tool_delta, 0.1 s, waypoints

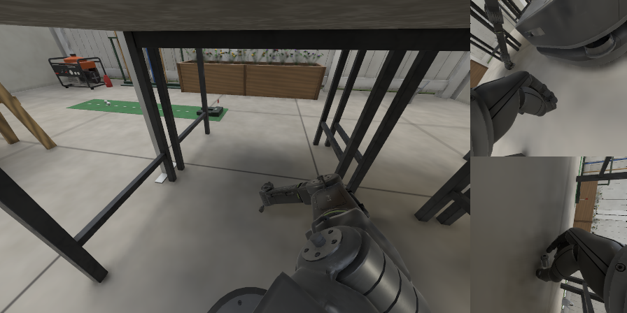R 204 694 636, 63 70 32, -46 0 89, 23, tips 12 14 104, 13 64 105, 5 37 62, -8 33 56, -18 33 50. L -351 547 -4, 0 100 1, -91 0 -42, 0, tips 13 -35 104, 20 -42 105, 5 -42 105, -8 -34 51, -18 -34 47. Base. Head -45 35. Camera 704, 0 57 82, 100 0 0

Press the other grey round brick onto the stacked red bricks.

R500500500500500500491t500507500i500495500m500500499r500500499l500500500 L500500500t500496499i500502499m500502499r500500500l500500500 B500500500 E501500
